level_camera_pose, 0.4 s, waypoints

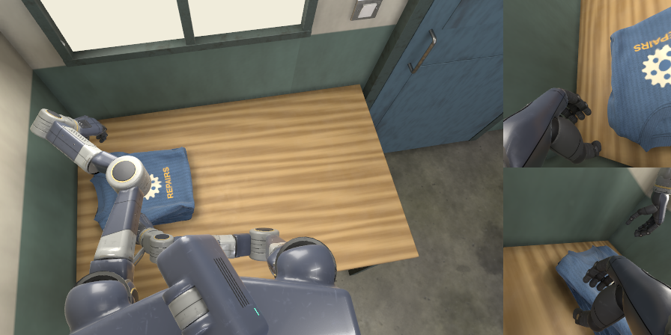R -366 1202 264, -22 97 5, -69 -19 70, 46, tips 15 16 124, 21 77 125, 4 77 125, -13 78 122, -27 80 109. L -519 1112 554, -30 95 -5, -67 -25 -70, 46, tips 15 -16 124, 21 -77 125, 4 -77 125, -13 -78 122, -27 -80 109. Base. Camera 1314, 1 92 39, 100 -2 0
R408801316478597505431481570046t500500500i500500500m500500500r500500500l500500500 L370778388470595495433475430046t500500500i500500500m500500500r500500500l500500500 B500500500

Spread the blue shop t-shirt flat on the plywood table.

R388806316471590532440457567048m500500499r500501500l500502500 L364798387477597496467489406052t500503500i500498500m500497500r500498500l500497500
